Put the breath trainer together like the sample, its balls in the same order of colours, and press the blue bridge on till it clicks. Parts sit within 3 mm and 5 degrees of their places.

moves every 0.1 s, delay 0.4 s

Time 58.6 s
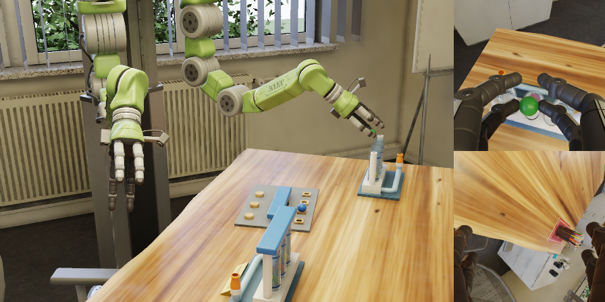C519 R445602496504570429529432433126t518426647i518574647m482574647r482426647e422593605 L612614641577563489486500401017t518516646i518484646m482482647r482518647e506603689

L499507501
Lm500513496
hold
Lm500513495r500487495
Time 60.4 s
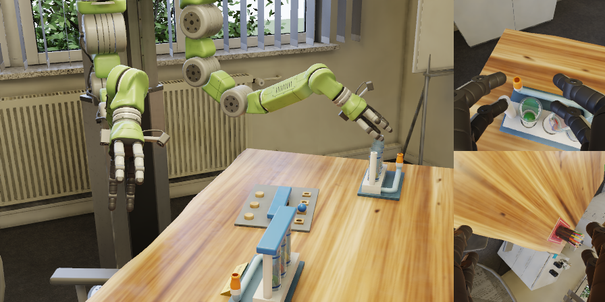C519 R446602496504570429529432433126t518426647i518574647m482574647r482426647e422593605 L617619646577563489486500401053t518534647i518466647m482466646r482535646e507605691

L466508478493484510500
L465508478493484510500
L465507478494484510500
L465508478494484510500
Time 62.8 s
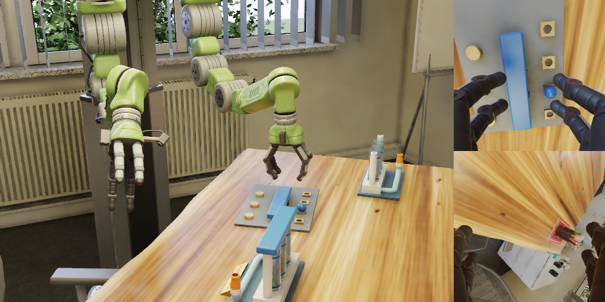C519 R445602496504571429529432433126t518426647i518574647m482574647r482426647e422593605 L538635597506600504594496466053t518534647i518465647m482466646r482535647e501594661

hold
hold
hold
L500507502
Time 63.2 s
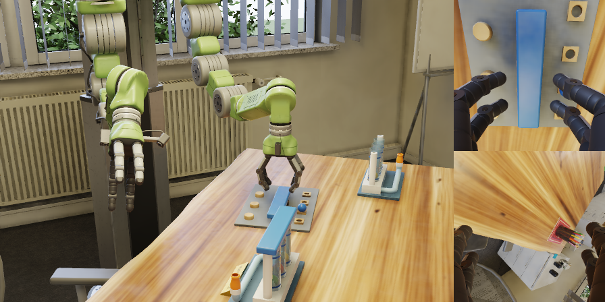C519 R445602496504571429529432433126t518426647i518574647m482574647r482426647e422593605 L533642594500600500597500474053t518534647i518465647m482466646r482535647e501598661

L500515502
L500519502
L500518502
L500516502
L500512502
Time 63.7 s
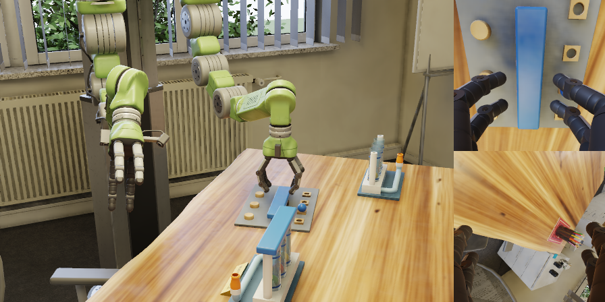C519 R445602496504571429529432433126t518426647i518574647m482574647r482426647e422593605 L533644594500600500597500474053t518534647i518465647m482466646r482535647e500599662

hold
hold
L500500501
hold
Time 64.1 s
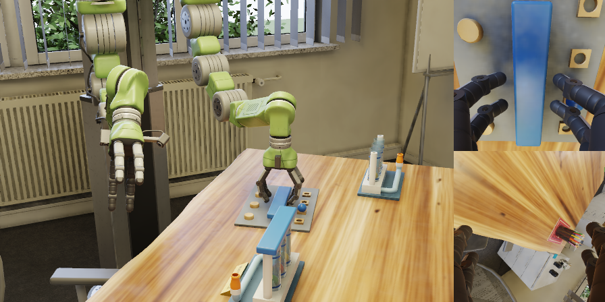C519 R445602496504571429529432433126t518426647i518574647m482574647r482426647e422593605 L533652594500600500597500474053t518534647i518465647m482466646r482535647e500601663

hold
Lt500497500i500503500m500503500r500497500
Lt500495500i500505500m500505500r500495500
Lr500495500
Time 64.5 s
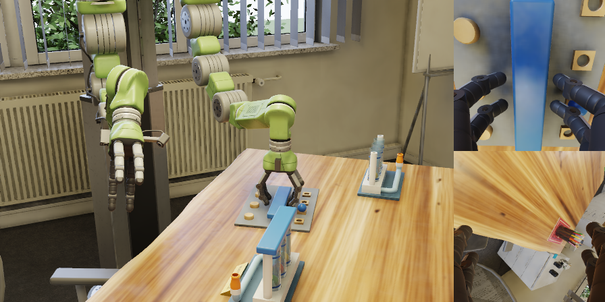C519 R445602496504571429529432433126t518426647i518574647m482574647r482426647e422593605 L533653594500600500597500474053t518534647i518465647m482466646r482535647e500602663

Lt500495500i500505500m500505500r500495500
Lt500495500i500505500m500505500r500495500
Lt500495500i500505500m500505500r500495500
Lt500495500i500505500m500505500r500495500
Lt500499500i500501500m500501500r500499500
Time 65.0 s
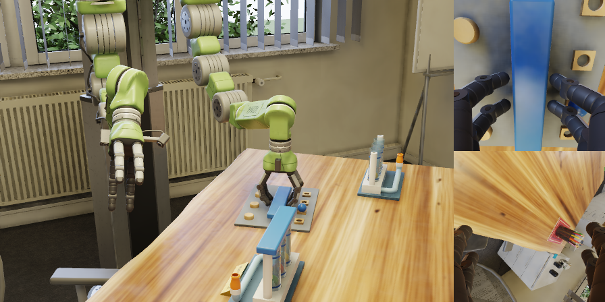C519 R445602496504571429529432433126t518426647i518574647m482574647r482426647e422593605 L533653594500600500597500474043t518529647i518470647m482470647r482530647e500602663

Lt500481493i500527490m500527490r500473490
Lt500464481i500549471m500549471r500451470
L500497501t500453469i500560452m500560452r500440451
L500488501t500455470r500442452
L500476502t500456471r500443454
L504465505t500457472r500443455
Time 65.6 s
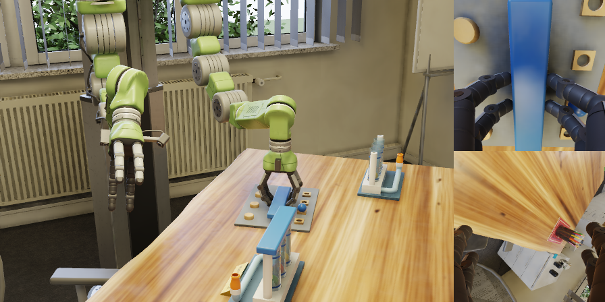C519 R445602496504571429529432433126t518426647i518574647m482574647r482426647e422593605 L533653594500600500597500474034t518525646i518474646m482475646r482525647e500602663

L512459508i500560452r500444456
L525461514500501500500
L536468520500502500500
L544477525
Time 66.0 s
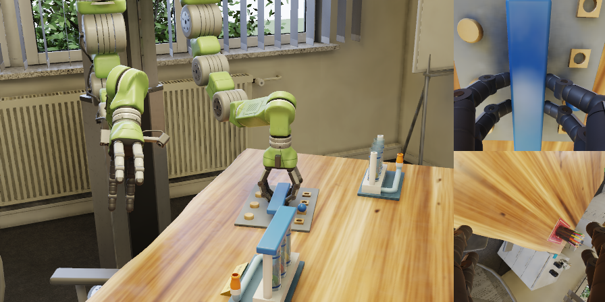C519 R445602496504571429529432433126t518426647i518574647m482574647r482426647e422593605 L533647594500600500597500474032t518522645i518474646m482475646r482523645e501599662

L548482527500502500500
L549484528500502500500
L548485528500503500500
L548485527
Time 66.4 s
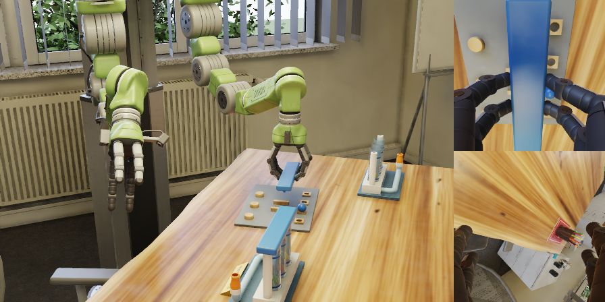C519 R445602496504571429529432433126t518426647i518574647m482574647r482426647e422593605 L542634599500600500596500473032t519522645i518474646m482475646r482523645e505594663

L548485527501502499500
L548485527501502499500
L548486528500503500500
L548486528
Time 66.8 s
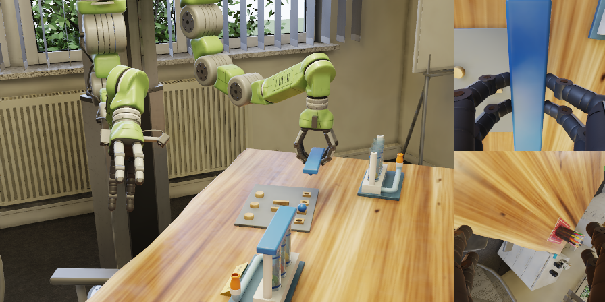C519 R445602496504571429529432433126t518426647i518574647m482574647r482426647e422593605 L562627609500600499595500470032t519522645i518474646m482475646r482523645e515588666

L547485527500502499500
L547485527500502499500
L545486526500502499500
L539492523500502499500
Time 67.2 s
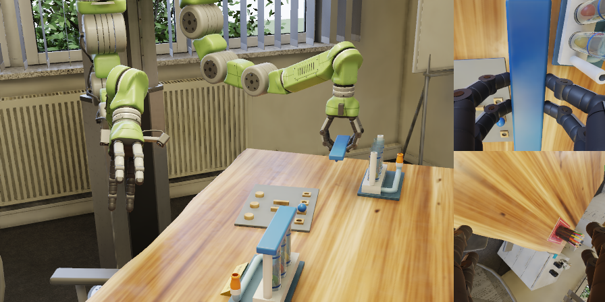C519 R445602496504571429529432433126t518426647i518574647m482574647r482426647e422593605 L584621621499600500594501466032t519522645i518474646m482475646r482523645e529579669

L532499518
L519508512500501499500
L507512505
L500510501
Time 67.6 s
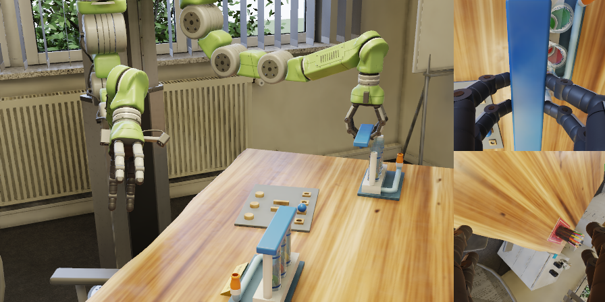C519 R446602496504570429529432433126t518426647i518574647m482574647r482426647e422593605 L602616630499600500593501464032t519522645i518474646m482475646r482523645e539571671

hold
hold
L498499501
hold
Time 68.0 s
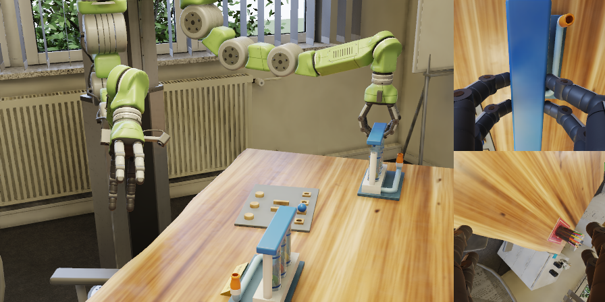C519 R446602496504570429529432433126t518426647i518574647m482574647r482426647e422594605 L611619635500600501593501462032t519522645i518474646m482475646r482523645e544568672

hold
L499501500
L500503500501501501500
L500505500
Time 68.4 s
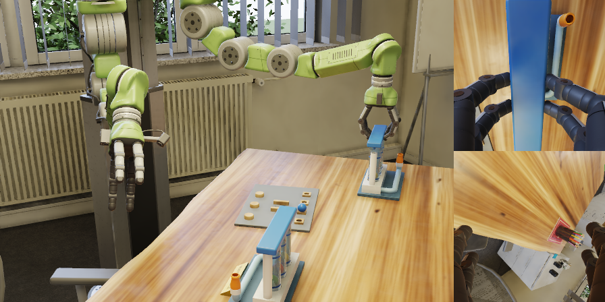C519 R446602496504570429529432433126t518426647i518574647m482574647r482426647e422593605 L611620635500600500593500462032t519522645i518474646m482475646r482523645e544569672

L499506501
L498507501t500458473i500560451m500559451r500444457
L499505501
L499503501
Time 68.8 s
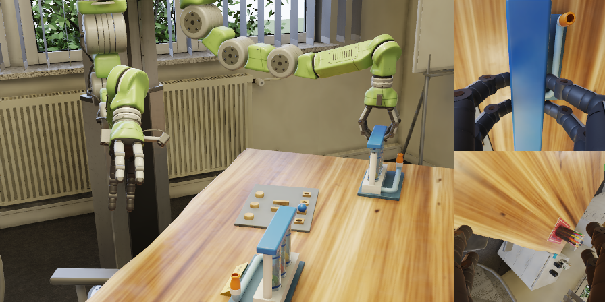C519 R446602496504570429529432433126t518426647i518574647m482574647r482426647e422593605 L611621635499600501592501461032t519522645i518474646m482475646r482523645e545568672

L499503501
L499503501
hold
hold
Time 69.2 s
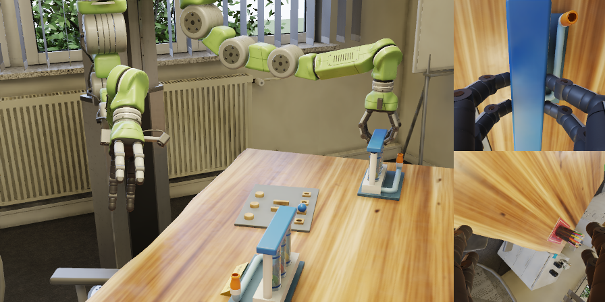C519 R446602496504570429529431433126t518426647i518574647m482574647r482426647e422593605 L611623635499600501592501461032t519522645i518474646m482475646r482523645e545569672

L499504501
L499508501
L499511501
L499514501
L499517501i500559452m500559453
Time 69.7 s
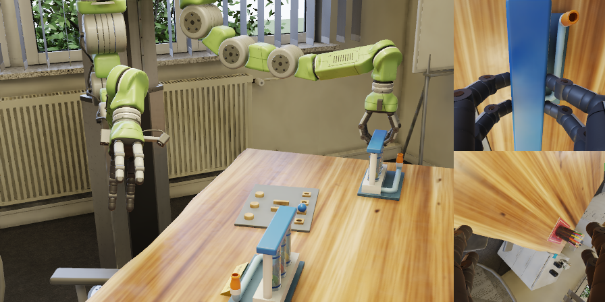C519 R445602496504570429529431433126t518426647i518574647m482574647r482426647e422593605 L611624635499600501592501461032t519522645i518474646m482475645r482523645e545569672

L499519501t500457472i500559455m500558455r500443455
hold
hold
L498513501
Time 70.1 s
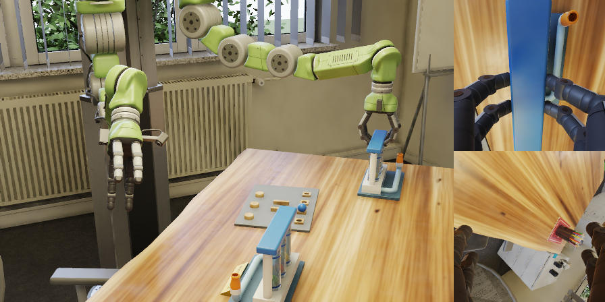C519 R445602496504570429529431433126t518426647i518574647m482574647r482426647e422593605 L611624635500600501592500462032t519522645i518474645m482474645r482523645e545569672

L498509501
L498505501
L498501501
L498498501
